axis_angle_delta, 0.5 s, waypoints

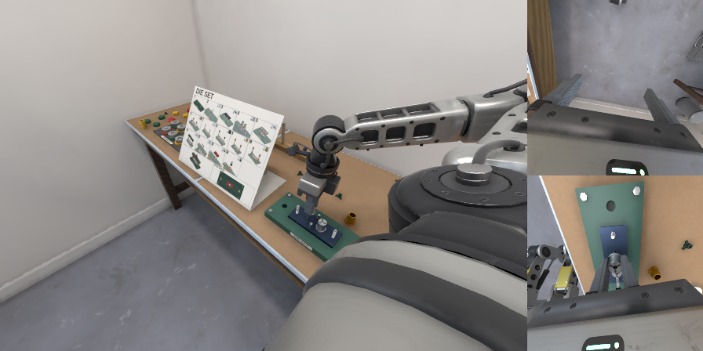R 249 -396 873, 0 0 -100, 14 -99 0, 21. L 449 187 1144, 0 0 -100, 0 100 0, 110. Base. Head -46 40. Camera 99 -61 1268, 53 -55 -64, -72 -70 0

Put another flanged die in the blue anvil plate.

right position: 0.0 0.0 -1.6; gripper: 0.0
left position: 0.0 0.0 0.0
base: 0.0 0.0 0.0
head: 0.1 0.0
